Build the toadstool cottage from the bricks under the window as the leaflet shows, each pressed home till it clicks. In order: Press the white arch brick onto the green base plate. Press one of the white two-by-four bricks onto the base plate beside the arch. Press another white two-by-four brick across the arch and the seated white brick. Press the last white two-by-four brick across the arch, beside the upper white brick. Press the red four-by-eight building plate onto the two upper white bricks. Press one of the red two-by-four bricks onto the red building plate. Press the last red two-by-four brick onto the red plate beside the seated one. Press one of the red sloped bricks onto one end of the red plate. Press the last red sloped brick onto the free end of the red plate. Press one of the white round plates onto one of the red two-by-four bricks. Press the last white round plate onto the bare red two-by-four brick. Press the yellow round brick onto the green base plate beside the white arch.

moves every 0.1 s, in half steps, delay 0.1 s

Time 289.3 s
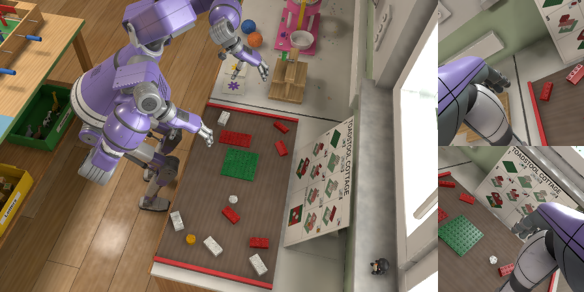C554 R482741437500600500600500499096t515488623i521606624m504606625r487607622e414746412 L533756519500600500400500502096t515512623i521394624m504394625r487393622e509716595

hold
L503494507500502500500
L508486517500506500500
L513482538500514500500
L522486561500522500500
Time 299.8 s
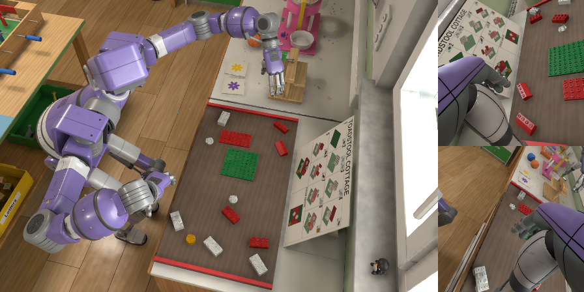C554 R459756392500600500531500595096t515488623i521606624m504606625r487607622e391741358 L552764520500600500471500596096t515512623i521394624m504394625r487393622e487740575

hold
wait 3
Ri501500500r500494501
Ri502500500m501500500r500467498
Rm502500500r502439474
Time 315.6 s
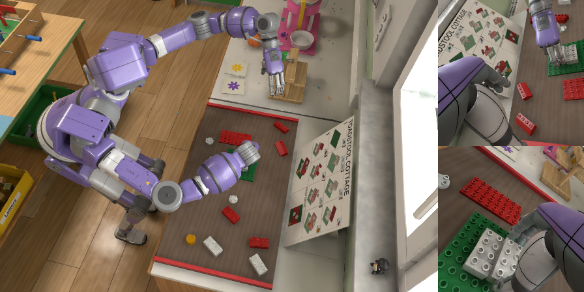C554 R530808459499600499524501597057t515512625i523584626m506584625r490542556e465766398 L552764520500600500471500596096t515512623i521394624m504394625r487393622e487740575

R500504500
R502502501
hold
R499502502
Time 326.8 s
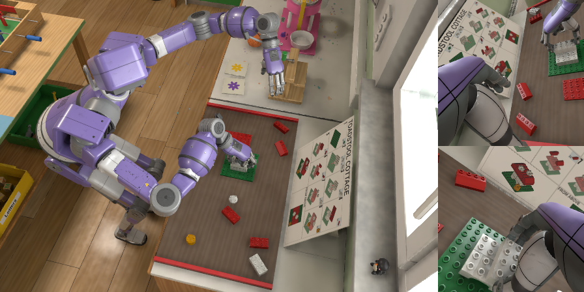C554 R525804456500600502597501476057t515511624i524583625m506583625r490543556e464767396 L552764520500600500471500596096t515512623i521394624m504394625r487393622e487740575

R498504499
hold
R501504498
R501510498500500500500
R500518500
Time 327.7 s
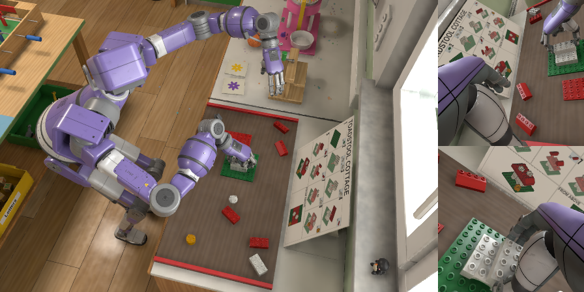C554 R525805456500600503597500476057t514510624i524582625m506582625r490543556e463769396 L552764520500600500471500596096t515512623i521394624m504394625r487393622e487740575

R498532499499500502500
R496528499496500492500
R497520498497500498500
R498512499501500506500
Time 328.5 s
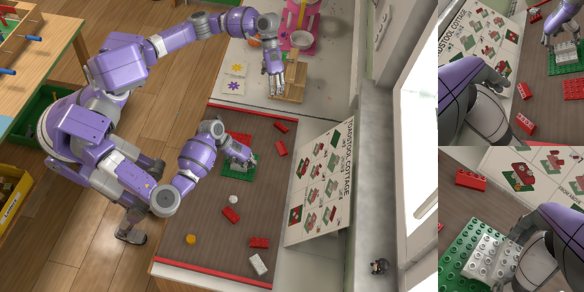C554 R525805456501600503597500476057t514510624i524582625m506582624r490543556e463769395 L552764520500600500471500596096t515512623i521394624m504394625r487393622e487740575

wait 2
R498500499501500503500t501522497i499490499m500490498
Rt499500500i500499500m500499500
Rt500499500i500501500m500501500
R500500500t500499500i500501500m500501500
R500498500t501499500i500502500m500502500
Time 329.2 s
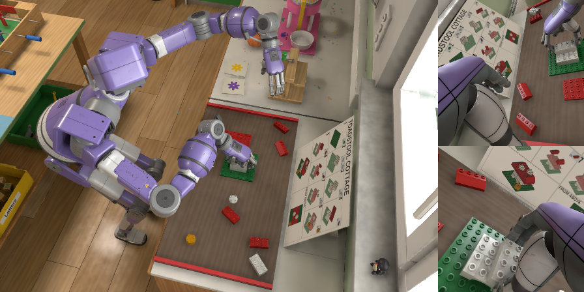C554 R525805456500600503597500476062t514507624i524583625m507584624r490543556e463769395 L552764520500600500471500596096t515512623i521394624m504394625r487393622e487740575

R500496500t500499500i500503500m500502500e503490499
R500490500t501493499i500508500m500508500r500499504
R501482498t500494500i500508500m500508501r500498506
R504476483500504500500t500497500i500504500m500505501r500498507
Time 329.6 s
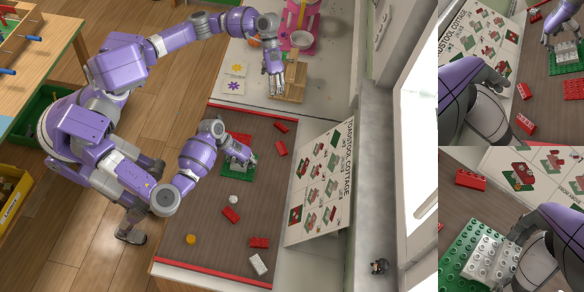C554 R525804456500600503597501476072t515502624i524589625m507589625r490542558e464767395 L552764520500600500471500596096t515512623i521394624m504394625r487393622e487740575

R506474463500508500500t500499500i500501500r500499505
R508478435499516502500t500501500r500500504
R512482411497522501500
R516486397498526499500e471484457
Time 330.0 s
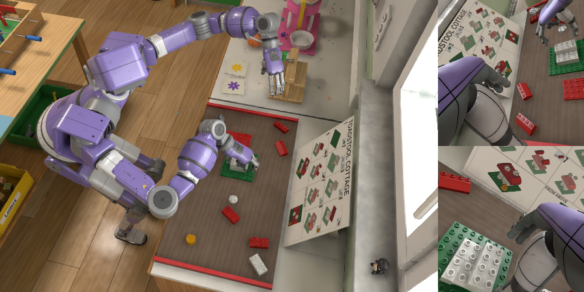C554 R526799446500600502595501467076t515501624i524592625m507592626r490541565e461765389 L552764520500600500471500596096t515512623i521394624m504394625r487393622e487740575

R515490392498526499500e469484457
R516492387500528500500e468484459
R515496389500528500500
R516498387497528501500
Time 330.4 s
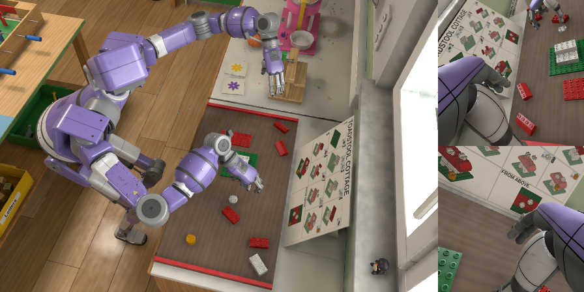C554 R530797423500600502586501449076t514501624i524592625m507592626r490541566e454761381 L552764520500600500471500596096t515512623i521394624m504394625r487393622e487740575

R515500389497528501500
R515502392498528499500
R515504389498528499500
R516506387497528501500e489488488
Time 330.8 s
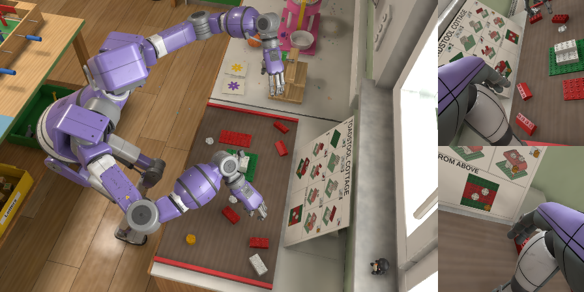C554 R533797399501600501574500432076t514501624i524592625m507592626r490541566e449761377 L552764520500600500471500596096t515512623i521394624m504394625r487393622e487740575

R515506392497528501500
R515508396498526499500
R514514401498524499500
R512516414498522499500
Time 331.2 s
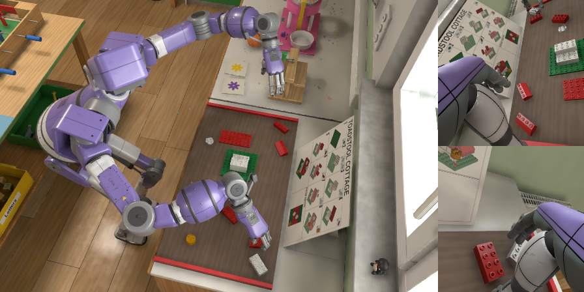C554 R537799375500600500559500419076t514501624i524592625m507592626r490541566e449759376 L552764520500600500471500596096t515512623i521394624m504394625r487393622e487740575

R509516436498516499500
R507518457500512500500
R505520472
R502514487498502499500
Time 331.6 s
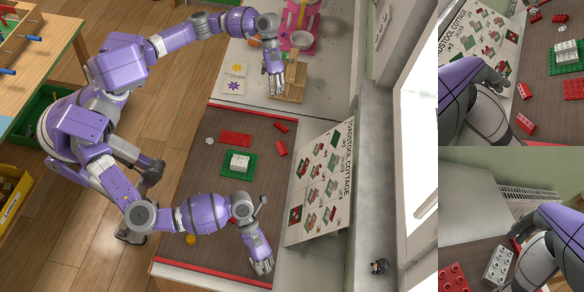C554 R539802363500600501549500413076t514501624i524592625m507592626r490541566e451760377 L552764520500600500471500596096t515512623i521394624m504394625r487393622e487740575

hold
hold
hold
R500514500
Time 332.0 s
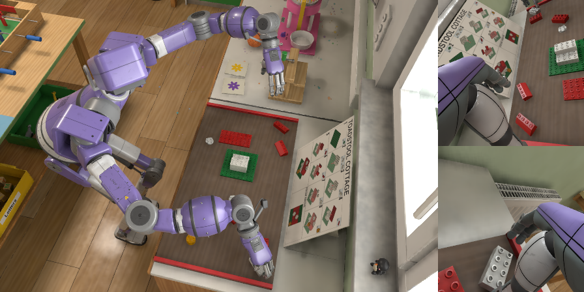C554 R539804361501600500549499413076t514501624i524592625m507592626r490541566e450760377 L552764520500600500471500596096t515512623i521394624m504394625r487393622e487740575

R499526497501500503500
R499532497e502504504
R500530500t501504500i500497500m500497500
R500520500t501506500i500495500m500495500
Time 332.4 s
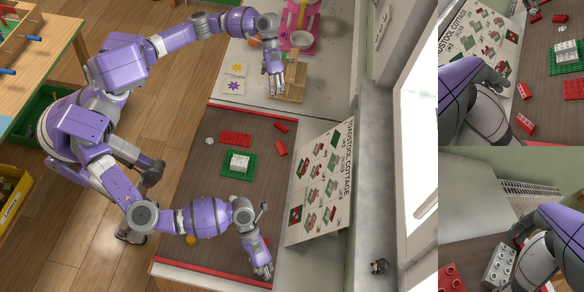C554 R539809361499600500549500413076t515501624i524592625m507592626r490541566e451762378 L552764520500600500471500596096t515512623i521394624m504394625r487393622e487740575

R499514502t500506500i500495500m500495500
Rt500506500i500495500m500495500
Rt500506500i500495500m500495500
Rt500505500i500495500m500495500
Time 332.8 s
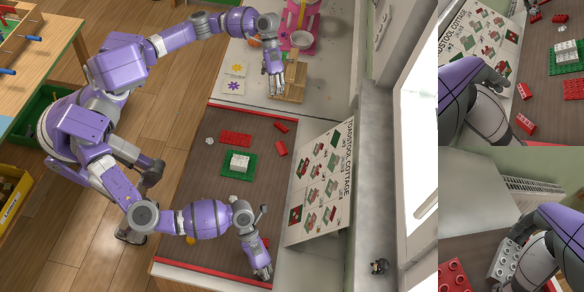C554 R538811361499600500549500413062t515508624i524585625m507586626r490541566e450763378 L552764520500600500471500596096t515512623i521394624m504394625r487393622e487740575

Rt500507500i499497500m500497499
Rt501523498i499490500m499491498r500500498
R500498500t503537492i498483498m499484496r500500497
R501484506t503541489i498480497m499481495r500500497
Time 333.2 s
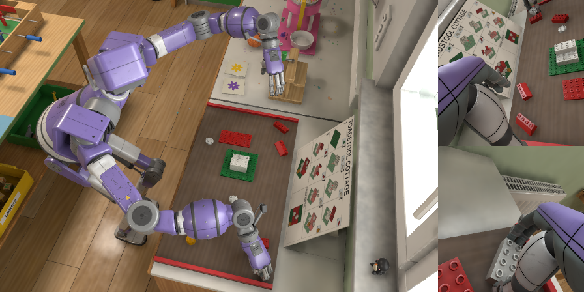C554 R538811361499600500549500413058t515511624i524584626m506584625r490541565e450763378 L552764520500600500471500596096t515512623i521394624m504394625r487393622e487740575

R499470516500496500500t503541489i499478497m500479495r500500497
R496458538500492500500r500500497
R493454560500488500500
R493454582500482500500r500501497
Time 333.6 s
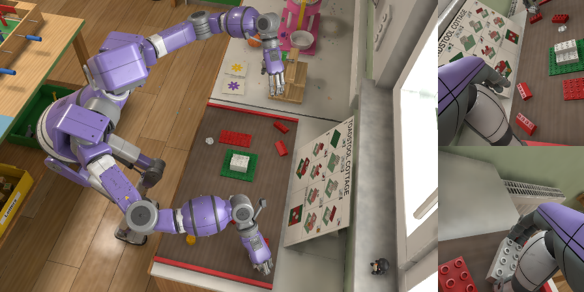C554 R538804367500600500552500415057t515512624i524584626m507584625r490541561e450761377 L552764520500600500471500596096t515512623i521394624m504394625r487393622e487740575

R493458596500478500500e501488498
R492466601500478500500e508490503
R492472605502478501500r500501498e513494509
R492478605502478501500e519498515
